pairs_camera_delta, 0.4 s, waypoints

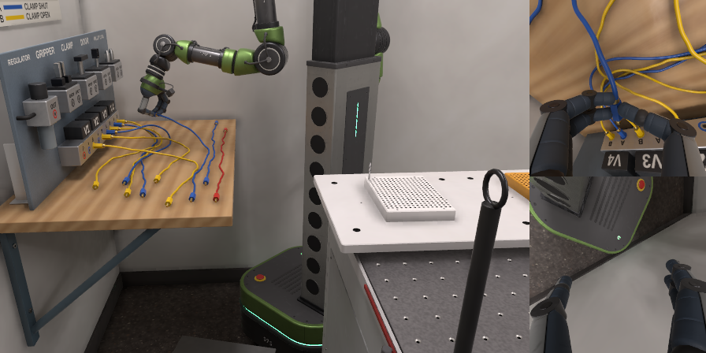R 331 30 1867, -37 80 48, -89 -45 6, 126, tips 0 -75 146, 12 74 147, -12 74 147. L -382 -209 1548, -11 79 61, -55 46 -70, 3, tips 0 9 127, 12 -11 130, -12 -12 132. Base. Camera 1346, -1 -93 -37

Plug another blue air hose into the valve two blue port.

R: position x=+0 y=+0 z=+0 thumb thumb_x=+0 thumb_y=+0 thumb_z=+0 index index_x=+0 index_y=+0 index_z=+0 middle middle_x=+0 middle_y=+0 middle_z=+0 | L: position x=-49 y=+44 z=-62 rotation rx=+0.3 ry=-16.1 rz=-9.0 grip=-3 thumb thumb_x=+0 thumb_y=-17 thumb_z=-13 index index_x=+0 index_y=+15 index_z=-10 middle middle_x=+0 middle_y=+19 middle_z=-13 | base forward=+0 left=+0 turn_left=+0.0
